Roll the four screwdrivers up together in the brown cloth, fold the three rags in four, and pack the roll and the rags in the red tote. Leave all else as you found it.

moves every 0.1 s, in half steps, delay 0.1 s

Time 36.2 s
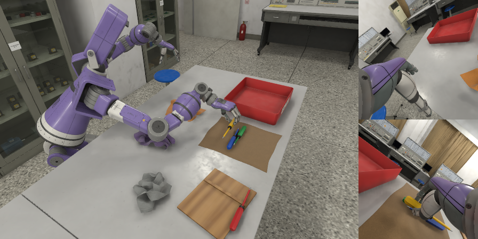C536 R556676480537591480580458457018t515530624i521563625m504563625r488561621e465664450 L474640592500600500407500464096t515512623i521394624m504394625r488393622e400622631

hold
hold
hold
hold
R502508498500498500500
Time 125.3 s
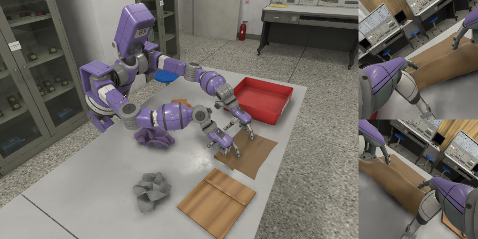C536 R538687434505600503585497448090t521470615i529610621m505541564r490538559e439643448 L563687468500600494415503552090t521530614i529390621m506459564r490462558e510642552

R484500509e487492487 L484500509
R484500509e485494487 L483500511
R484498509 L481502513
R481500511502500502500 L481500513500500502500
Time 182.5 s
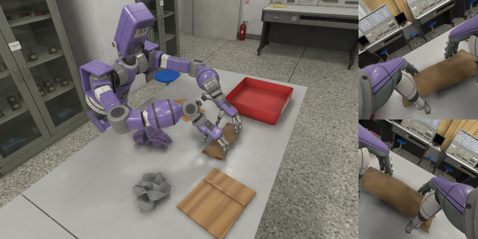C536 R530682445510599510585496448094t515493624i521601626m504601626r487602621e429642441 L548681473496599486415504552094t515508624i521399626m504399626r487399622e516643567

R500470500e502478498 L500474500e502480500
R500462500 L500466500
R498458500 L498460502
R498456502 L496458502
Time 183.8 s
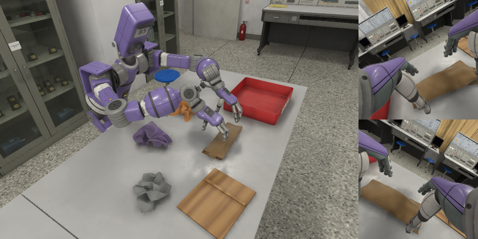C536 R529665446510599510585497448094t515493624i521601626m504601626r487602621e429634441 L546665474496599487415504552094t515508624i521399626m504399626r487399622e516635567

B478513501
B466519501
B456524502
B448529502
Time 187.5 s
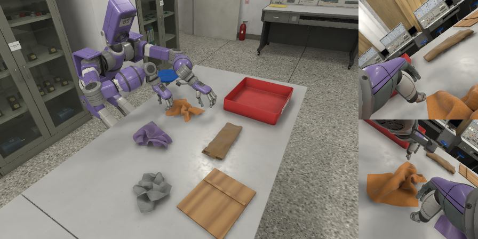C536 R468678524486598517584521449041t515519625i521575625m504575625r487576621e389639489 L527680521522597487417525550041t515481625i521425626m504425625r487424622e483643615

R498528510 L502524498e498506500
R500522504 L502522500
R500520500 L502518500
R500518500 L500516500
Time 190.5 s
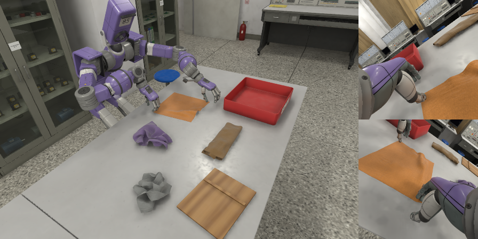C536 R448685535487598516584520449042t515519625i521575625m504575625r487576621e379642486 L536685545522597486417525550042t514482625i521425626m504425625r487424622e488645638

R500500500t500501499m500501500r500497500 L502506502t500500499i500502499r500503500
R502492500500500500500t500506499i500498500m500499500r500494500 L498496504t501495499i500504499m500501500r500507500
R508482496498498498500t500501500i500501500m499500500r500498500 L492484506502500502500t501490499i500506499m500502500
R518470491494498496500t500504500i500498500m500498500r500497500 L482470509504500506500t501486498i500507499m500503499
R529470481492498496500t500498500i500499500m500499500r500501500 L467468516506500508500t500502501i500497501m500500501r500499500
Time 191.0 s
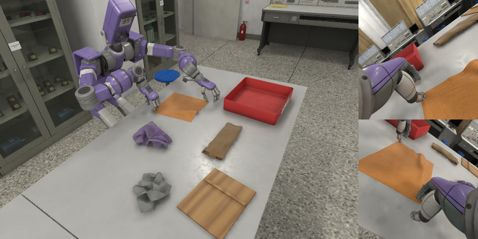C536 R449683534487598515584519449039t515521624i521575625m504575625r487572621e380640487 L535683546520597488417524550032t516476624i521430625m504426625r487430622e489644639

R545482472492496494500m500499500r500502500e516486503 L451480528507500510500m500499501r500495500e503482524
R560496465490494492500 L436496535509500514500e502486530
R566502461490494492500r500502500 L430502539509500516500e502490530
R566504461490496492500 L430502539509500516500e501494528
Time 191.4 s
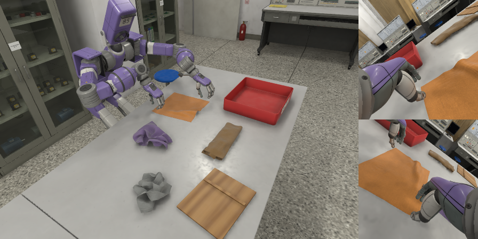C536 R459680528491599509586512451039t515520624i521573625m504574625r487573621e384639487 L524680551512599493415514551038t515479625i521426626m504426626r487426622e489641644

R566502459492496492500 L428502538509500516500e501492526
R562504463492496492500 L432504535509500514500
R556512467492496492500 L438512531509500512500
R543518476494496494500 L455518526507500510500
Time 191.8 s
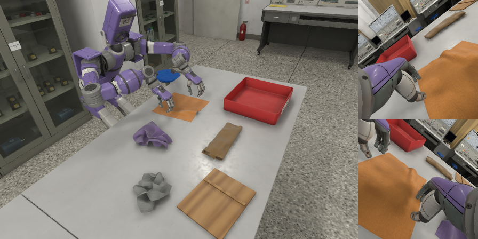C536 R472681520496600503588505453039t515520624i521573625m504574625r487574621e389640489 L509680559502600498415503552038t515479625i521426626m504426626r487426622e489640649

R525526485 L473526515
R510530495 L490528505
R502526498 L498526502
R500518500 L498518502
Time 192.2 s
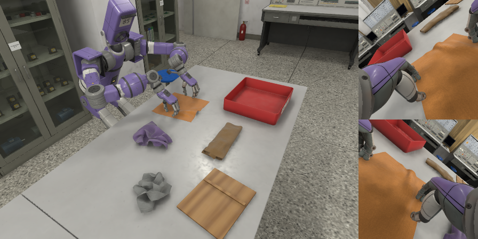C536 R477685517498600501589502454039t515520624i521573625m504574625r487574621e390642490 L504685562499600501415499552038t515479625i521426626m504426626r487426622e489642650

R500508500 L500510500
R500506500500500500500
hold
L500506500i501500500
Rt500503501i500498501m500497501r500496500 Lt500494500i501505500m500504500r500504500
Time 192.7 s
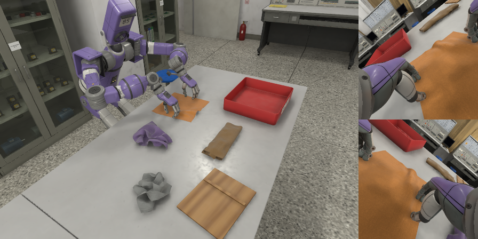C536 R477687517499600501589501454038t515520624i521573625m504573625r487574621e390643490 L504687562499600501415499552038t515480625i521426626m504426625r487426622e489643651

Rt500504501i500496501m500496501r500495500 Lt500493500i500506500m500505500r500505500
Rt500504500i500496500m500496500 Li500506500m500505500r500505500
Rt500506500i500493500m500495500r500495500 L500506500500500500500t500495500i500506500m500505500r500505500
Rt500506500i500494500m500495500r500495500 Lt500495500i500506500m500505500r500505500
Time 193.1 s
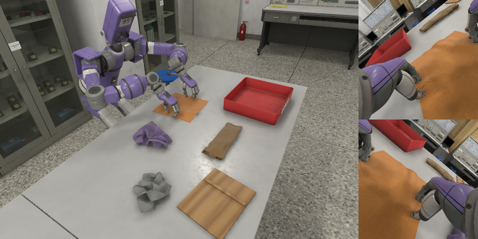C536 R477687517499600501589501454031t515524625i521569626m504569625r487569621e390643490 L504687562499600501415499552027t515473625i521432626m504431625r487431622e489643651

Ri500494500m500495500r500495500 Lt500495500i500506500m500505500r500505500
Rt500505500i500494500m500495500r500495500 Lt500495500i500507500m500505500r500505500
Rt500506500i500494500m500495500r500495500 Lt500495500i500507500m500505500r500505500
Ri501494500m500495500r500495500 Lt500494500i500507500m500505500r500505500
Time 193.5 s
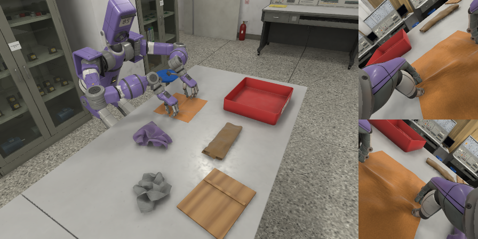C536 R477687517499600501589501454018t515529625i520562626m504563625r487563621e390643490 L504687562500600500414500552014t515468625i521439626m504438625r487437622e489644651

Rt500506500i501494500m500495500r500495500 Lt500494500i500507500m500505500r500505500
Rt500506500i500493500m500495500r500495500 Lt500494499i500507499m500505500r500505500
Rt500507499i500493499m500495500r500495500 Lt500494500i500507499m500505500r500505500
Rt500507499i500493499m500495500r500495500 Lt500494500i500507499m500505500r500505500
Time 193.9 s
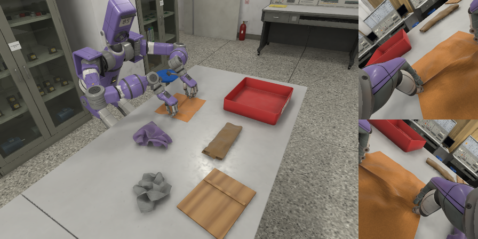C536 R477687517499600501589501454004t515536625i521554626m504556625r487556622e390643490 L504687562500600500414500552001t515463625i521447626m504445625r487444622e489644651

Rt500507499i500493498m500495500r500495500 Lm500505500r500506500
Rm500495500r500495500 Lt500498499i500503499m500506500r500506500
R498506500500500502500t500504500i499498499m500495500r500495500 L500506500m500506499r500506500
Rt500503499r500496500 Lt500488496i499507498m500502498
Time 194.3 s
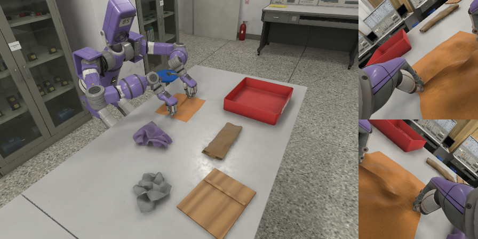C536 R477687517499600501589501455000t515539625i521549625m504551626r487550622e390643490 L504687562499600500414499552000t515463626i522448626m504450626r487451622e489643651

Rt501513495i499495498m500497498 L500504500t502478492i498511495m500504497
R498504500t502523490i499488495m501494496 Lt503469487i498516493m501506496
Rt503528488i499485494m501493496 Lt503469486i498517492
Lt503470487
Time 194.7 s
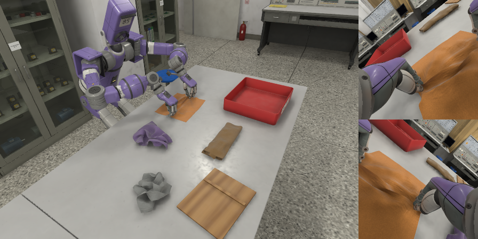C536 R477687517498600501589502455000t515542624i521550625m504550625r487547622e390643490 L504687562499600501415499552000t515460625i521448626m504449625r487454622e489643651

Rm500493496 Lm500507496
L500502500
Ri502483493m500493496
hold
hold
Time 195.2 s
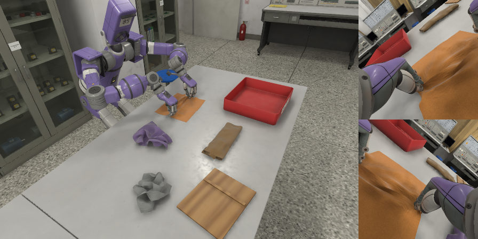C536 R477687517498600501589502455000t513543624i521549625m503550625r487547622e390643490 L504687562499600501415499552000t515459625i522448626m504449625r487454622e489643651

R500502500m501492496
hold
R500504500t503517493i498493497m501499499r499506501 Lt502480491i498510496m500501498r499493501
Rt502490501i501514503m500516502r498522503 L500504500t500506499i499488501m499484501r498476503
Rt501466502i501536502m500534501r499538501 Lt500529500i500468500m499466501r499463501
Rt501461501i501535501m501531501r501531500 L502504500t500537500i500464499m500470501r501469499
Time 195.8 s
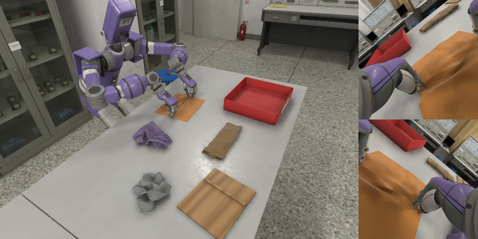C536 R477687517499600501589502455000t514543624i521551626m503553626r486555623e390643490 L504687562499600500415499552000t515460624i521446626m504445625r486445623e489644651

Rt501466499i499536497m502523499r502517498 Li500467497m501479499r502484498
R500510498t500485498i498525494m501513498r502509498 Li499479496m501483498r502490498
Rt500496499i498518494 Li500493499m500485498
Ri499505499m500507500r500504499 Li500502501m500488499
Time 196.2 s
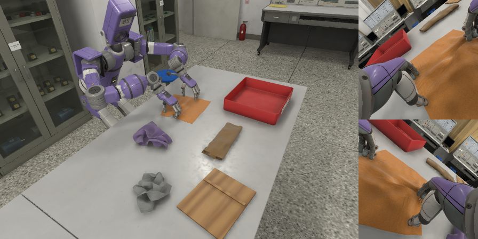C536 R477687517499600501589501455073t515503624i521595623m505587625r488588622e390643490 L504687562500600500415499552073t515496625i521405623m504410624r488412622e489644651

Ri500495502 Li500506502
Ri501491503m499504500 Lt501500500i500505501m500498500
Ri501493502 Lt501497500i500504501m500500501r500503500
Rm499503501 Lt501493500i500506500m500504501
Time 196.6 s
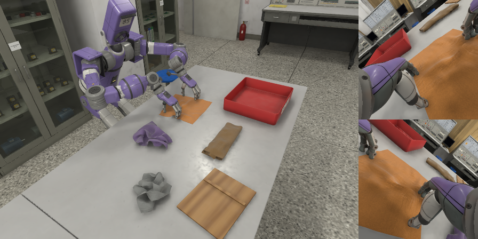C536 R477687517499600500589501455073t515504624i521592625m504591624r487590622e390643490 L504687562499600501414499552075t515496624i521409625m504403624r488410622e489644651

Rm500502501 Lt500488500i500508500m500506501
Rm500501501 Lt500490500i500507500m500506501r500502500
Lm500506501r500504500
R500502500m500500501 L500502500t500498500i500503500m500505500r500506500
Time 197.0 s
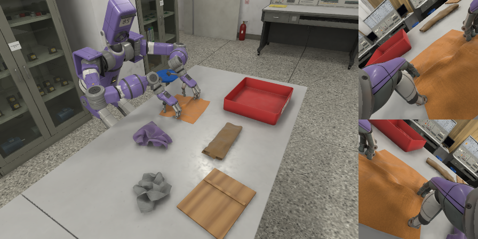C536 R477687517499600500589501455072t515504624i521590625m504592625r487590622e390643490 L504687562500600500415500552060t515486624i521416625m504408625r488413622e489644651

R500500500 L500498500i500503500m500505500r500506500
R500496500 L500494500
R500494500m500499501 L500492500r500503500
R500494500 L500494500i500501500m500502500r500503500
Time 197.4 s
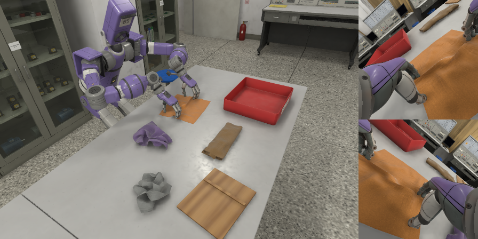C536 R477686517498600501589502454072t515504624i521590625m504592625r487590622e390643490 L504686562499600501414499552053t515484624i521419625m504414625r488420622e489643651

R500496500 L500496500t500507500i500496500r500494500
Rm500499499 Lt500512500i500491500m500496500r500489500
hold
hold
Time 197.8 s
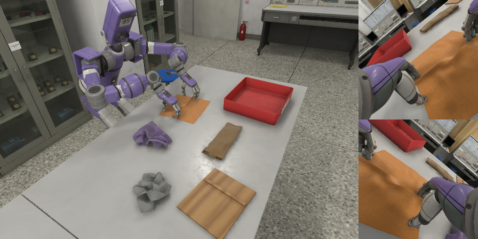C536 R477686517498600501589502454071t515504624i521590625m504590626r487590622e390642490 L504685562499600501415499552060t515490625i521415625m504414625r488415622e489643651

hold
hold
R502494496t500501500i500498500m500499500r500499500 L502496498t500499500i500502500m500501500r500501500
R506486494t500507500i500493500m500493500r500493500e504486500 L504490496i500501500r500505500
R512486491t500512500i500487500m500488500r500488500 L506490494500498500500t500492500i500504500m500502500
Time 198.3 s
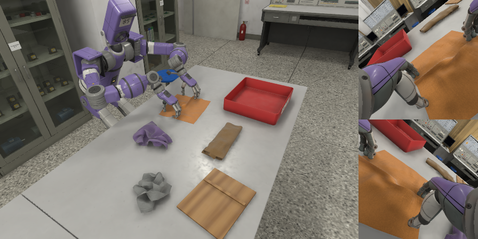C536 R477685516498600501589502454070t515504624i521589625m504589625r487589622e390641490 L504685562499600501415499552069t515496624i521411625m504411625r488411622e489643650

R517490487500498500500t500512500m500488500r500489500 L506494494500496500500t500498500i500503500m500502500r500501500
R519496483500498498500t500506500i500497500m500499500r500494500 L508498492500494500500t500497500r500501500
R521498481498496496500t500499500i500499500m500499500r500499500 L508500490498492498500t500488499i500508500m500505500
R521502481t500498500r500499500 L510502493498492498500t500499500i500501500m499500500
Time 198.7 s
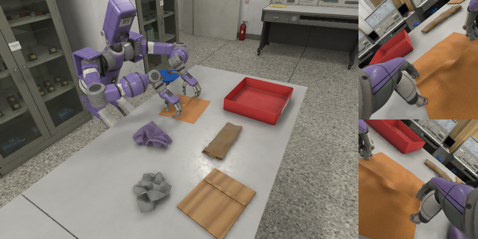C536 R481683514499600501589501455048t515516624i521578625m504579625r487578622e392641490 L506684561499600500413499549062t515491625i521415625m504413625r488414622e489642648

R521504483498496498500t500509499i500494500m500495500 L510504493500492498500m500502500
R517508487t500502500i500498500m500498500 L508506494500494500500e500496492
R510510493t500505500i500497500m500498500 L502508496
R504512496500500498500t500498500i500502500 L502510500
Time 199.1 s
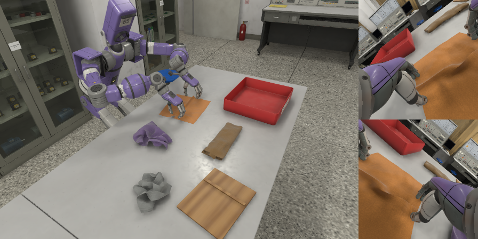C536 R485684511500600500590500457041t515520624i521574625m504576625r487577622e393641491 L507684559500600500411500545059t515490625i521416625m504415625r488415622e489642646

R500514500 L500514500
R500516500 L500514500
R500514500 L500512500
R500508500
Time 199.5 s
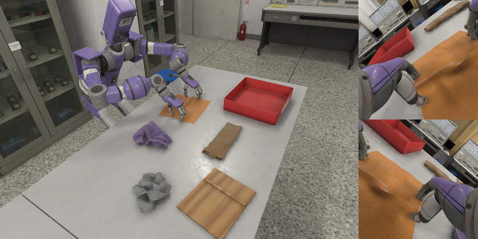C536 R485687510501600500590499457043t515518624i521576625m504576625r487577622e393643491 L508687559500600500411500545060t515490624i521416625m504416625r488415622e489643646

hold
Lm499500501
Rt500499501
Rt500496501i500503500m500504500r500503500 Lt500501500
Rt500489500i500508500m500510500r500508500 L500506500
Rt501481500i500513500m500514500r500513500
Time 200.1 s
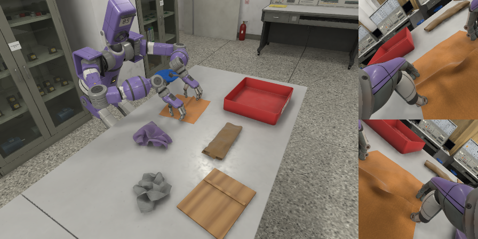C536 R485687510501600500590499457044t515518624i521577625m504576625r487578622e393643491 L508687559500600499411501545060t515491624i521416625m504416625r488415622e489643646

Rt501475499i500516500m500516500r500516500 Lm500499500
Rt501478498
Rt501485497m500508500
Rt501492498m500507500
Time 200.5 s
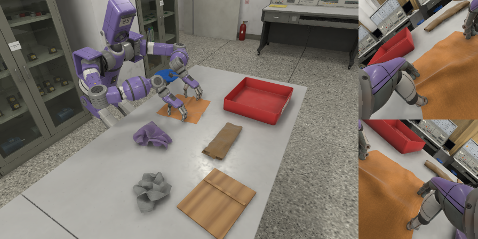C536 R485687510501600500590499457087t515492624i521595625m504593625r487595622e393643491 L508687559500600499411501545060t515491624i521416625m504416625r488415622e489643646

Rt500503500m500505500
Rt499509502 Lm500499501
Rt499510502
Rt499508502i500497500m500498501r500495500
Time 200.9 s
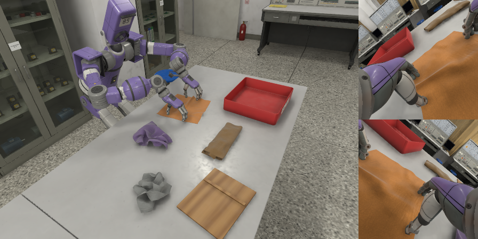C536 R485687510501600500590499457090t516492623i521595625m504598625r487596622e392643491 L508687559500600500411500545060t515491624i521416625m504416625r488415622e489643646

Rt500511502i500495501m500496501r500494500
Rt500510502i500495501m500495501
Rt500507501 Lm500498500
Ri500499500m500498500r500499500
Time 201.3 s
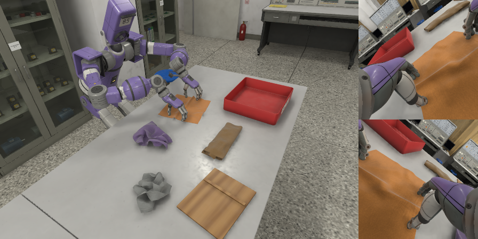C536 R485687510501600500590499457076t515501625i521591626m504595626r487590622e393643491 L508687559501600499411501545060t515491624i521416625m504416625r488415622e489643646

Rt500502500
Rr500499500
Rt501500500i500501500
Rt500499500r500499500 Lm500499501
Ri500502500 Lt501501500
Rt500498500
Ri500501499
hold
Rt500501500
hold
R500504500t500500499
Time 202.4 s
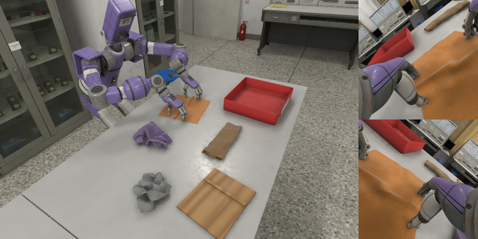C536 R485687510501600500590499457077t515500625i521592625m504594625r487589622e393643491 L508687559501600499411501545060t515491624i521416625m504416625r488415622e489643646

R500498500500498500500
R502494500500496500500r500499500
R504492498i500499500m500499500r500498500 Lt500499500
R508496498t500498500i500503500m500502500r500507500
R508502498
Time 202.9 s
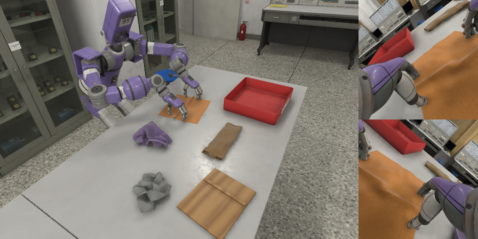C536 R486686510501600500591499459077t515500624i521592625m504593625r488588622e393642491 L508687559501600499411501545060t515491624i521416625m504416625r488415622e489643646

R506506500i500503500 Lm500498501
R504510500
R502510500
Lm500498500
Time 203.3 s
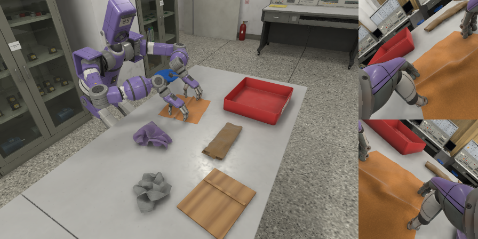C536 R487687510501600500591499459082t514498624i521595625m504595625r487596622e394643492 L508687559501600499411501545060t515491624i521416625m504416626r488415622e489643646

R500506500t501500500
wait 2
Rt501506500i500495500m500495500r500495500 Lt500495500i500505500m500504500r500505500
Lm500505500
Rt500506500i500495500 Lt500495500i500505500r500505500
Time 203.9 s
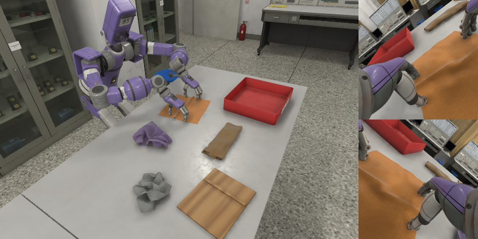C536 R487687510501600500591499459078t515500624i521592625m504593625r487593622e394643492 L508687559500600500411501545057t515490624i521418625m504416625r488418622e489643646

Rt500506500i500494500m500495500r500495500 Lt500495500i500505500m500505500r500505500
Rt500506500m500495500r500495500 Li500505500m500505500r500505500
Rt500506500i500495500m500495500r500495500 Lt500496500i500505500r500505500
Rt500506500i500495500m500495500r500495500 Lt500496500i500505500m500504500r499505500
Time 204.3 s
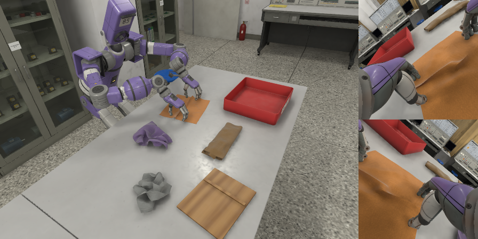C536 R487687510501600500591499459068t515504624i521586625m504589625r488588622e394643492 L508687559500600500411500545049t515486624i521423625m504422625r488423622e489643646

Rt500507500i500495500m500495500r500495500 Lt500495500i500505500m500504500r499505500
Ri500495500m500495500r500495500 Li500505500m500504500r500505500
Rt500506500i500495500m500495500r500495500 Lt500495500i500505500m500504500r500506500
Rt500506500i500495500m500495500r500495500 Lt500495500i500505500m500504500r500506500
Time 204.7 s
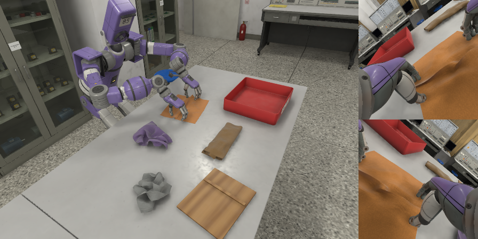C536 R487687510501600500591499459058t515509624i521581625m504583625r488582622e394643492 L508687559500600500411500545040t515483624i521429625m504427625r487429622e489643646

Ri500495500m500496500r500495500 Lt500495500i500505500m500504500r500506500
Rt501505500i500495500m500496500r500495500 Lt501495500i500505500m500504501r500506500
Rt501505500i500495500m500496500r500495500 Lt501495500i500505500m500504501r500506500
Rt501505501i500495500m500496501r500495500 Lt501495500i500505500m500504500r500506500
